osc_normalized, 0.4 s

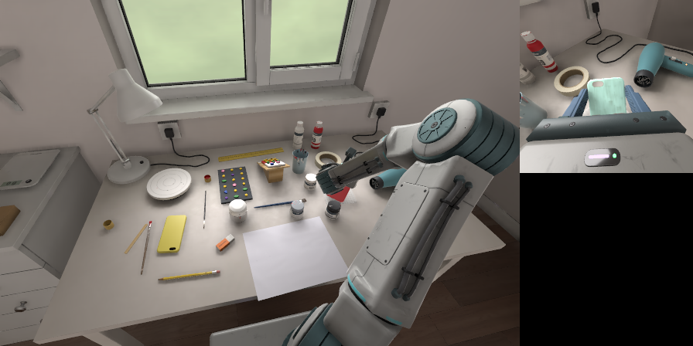R 568 -309 845, 58 -66 -48, -75 -66 0, 69. Base. Head -11 42. Camera 5 133 1421, 72 -14 -67, -20 -98 0

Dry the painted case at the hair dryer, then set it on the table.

[-0.124, 0.171, 0.271, 0.103, 0.081, -0.134, -0.19, 0.000, 0.000, 0.000, 0.000, 0.000]
